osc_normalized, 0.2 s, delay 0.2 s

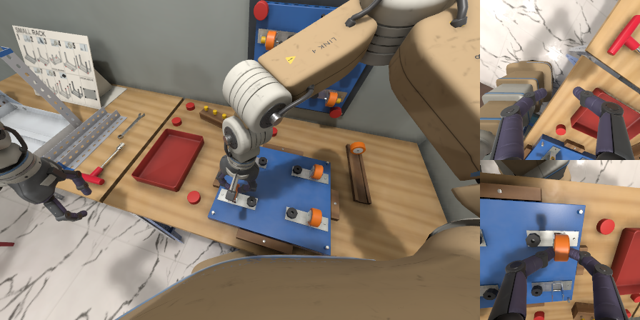R 310 -58 104, 6 10 -99, 50 86 11, 17, tips 0 -15 144, 0 19 146. L 349 321 140, 0 0 -100, 100 5 0, 42, tips 0 30 146, 0 -29 147. Base. Camera 91 -16 553, 56 -14 -81, -25 -97 0

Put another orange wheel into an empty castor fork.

[-0.001, 0.004, -0.047, -0.016, 0.013, -0.002, 0.96, 0.000, 0.000, 0.000, 0.000, 0.000, 0.000, 0.000, 0.000, 0.000, 0.000, 0.000, 0.000, 0.33, 0.000, 0.000, 0.000, 0.000, 0.000, 0.000, 0.000, 0.000, 0.000]
